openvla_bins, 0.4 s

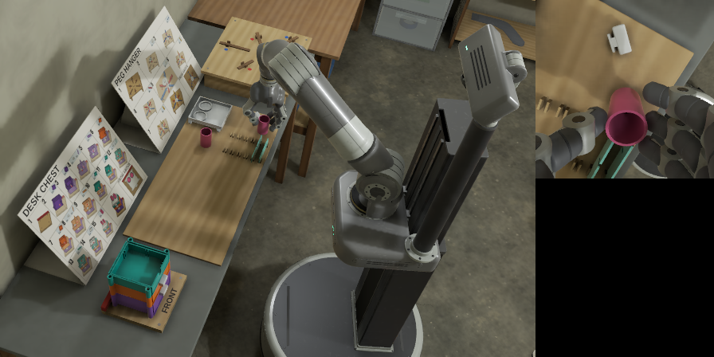R -14 -198 2153, -10 63 77, 99 -3 15, 34, tips 0 -28 176, 30 25 178, 0 29 179, -30 26 178. Base. Camera 1608, 9 -63 -77

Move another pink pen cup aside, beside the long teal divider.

127 132 133 128 128 128 51 128 128 128 128 128 128 128 128 128 128 128 128 128 128 128
